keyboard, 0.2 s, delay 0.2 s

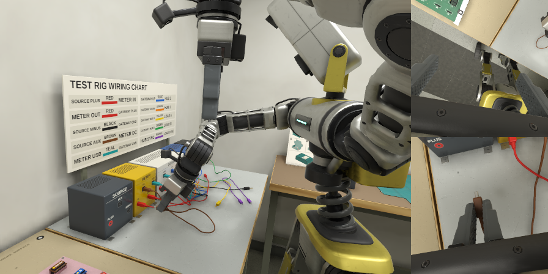R -104 348 648, -47 87 16, 31 0 95, 11. L 12 30 393, 0 100 0, 7 0 100, 110. Base. Camera 453, 1 20 98, 100 -6 0

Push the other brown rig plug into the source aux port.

R> a32 f2 w9 x11
